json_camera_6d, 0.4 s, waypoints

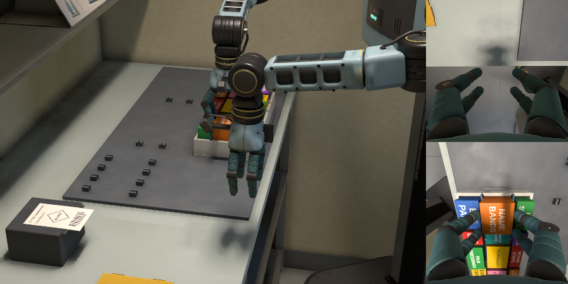R 34 -61 1712, 0 89 45, -98 -9 17, 52, tips 19 -34 131, 19 34 131, -19 34 131, -19 -34 131. L 65 76 1362, 0 90 44, 22 -43 87, 49, tips 19 33 131, 19 -32 131, -19 -32 131, -19 32 131. Base. Camera 810, 0 -89 -45
{"right": {"position": [0.034, -0.061, 1.712], "rotation": [-0.192, 0.444, -0.875, -0.981, -0.091, 0.169], "gripper": 0.052, "thumb": [0.019, -0.034, 0.131], "index": [0.019, 0.034, 0.131], "middle": [-0.019, 0.034, 0.131], "ring": [-0.019, -0.034, 0.131]}, "left": {"position": [0.065, 0.076, 1.362], "rotation": [-0.975, -0.098, 0.197, 0.221, -0.433, 0.874], "gripper": 0.049, "thumb": [0.019, 0.033, 0.131], "index": [0.019, -0.032, 0.131], "middle": [-0.019, -0.032, 0.131], "ring": [-0.019, 0.032, 0.131]}, "base": [0.000, 0.000, 0.000]}

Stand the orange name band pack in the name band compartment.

{"right": {"position": [0.052, -0.118, 1.717], "rotation": [-0.201, 0.433, -0.879, -0.980, -0.096, 0.177], "gripper": 0.060, "thumb": [0.019, -0.038, 0.131], "index": [0.019, 0.038, 0.131], "middle": [-0.019, 0.038, 0.131], "ring": [-0.019, -0.038, 0.131]}, "left": {"position": [0.065, 0.076, 1.362], "rotation": [-0.974, -0.101, 0.205, 0.228, -0.427, 0.875], "gripper": 0.048, "thumb": [0.019, 0.032, 0.131], "index": [0.019, -0.032, 0.131], "middle": [-0.019, -0.032, 0.131], "ring": [-0.019, 0.031, 0.131]}, "base": [0.000, -0.001, 0.000]}
